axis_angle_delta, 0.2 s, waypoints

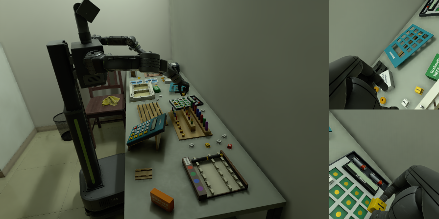R 574 -194 101, -1 5 -100, 100 1 -1, 5, tips 12 27 104, 13 54 105, 5 37 56, -8 35 50, -18 34 46. L 475 320 212, 0 0 -100, -91 42 0, 17, tips 13 -18 105, 13 -60 106, 5 -37 62, -8 -34 56, -18 -33 50. Base. Camera 28 -1350 640, 30 84 -45, 93 -36 -7

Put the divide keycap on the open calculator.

right position: 3.3 -0.3 -3.7; rotation: 0.60 -0.16 -0.78 3.9; gripper: 0.0; thumb: 0.1 0.7 -0.2; index: 0.1 -0.7 -0.2; middle: 0.0 0.0 0.1; ring: 0.0 0.0 0.0; little: 0.0 0.0 0.0
left position: 0.0 0.0 0.0; rotation: -0.99 0.12 -0.09 0.1; gripper: 1.7; thumb: 0.0 0.0 0.0; index: 0.0 0.1 0.0; middle: 0.0 0.0 0.0; little: 0.0 0.0 0.0
base: 0.0 0.0 0.0
